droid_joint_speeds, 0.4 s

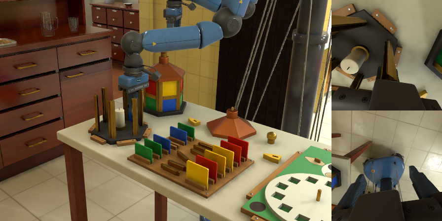R joints -17 7 107 0 -114 17, 449 -105 205, 0 0 -100, 0 -100 0, 94. L joints 33 9 78 0 -87 -57, 421 438 55, 0 0 -100, -40 -92 0, 3. Torso joints 830. Base. Camera -34 1514 526, 28 -88 -38, -95 -31 1

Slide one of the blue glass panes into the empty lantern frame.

[0.00, 0.00, 0.00, 0.00, 0.00, 0.00, 0.00, 0.00, 0.00, 0.00, 0.00, 0.00, 0.00, 0.79, 0.000, 0.000, 0.000, 0.000]
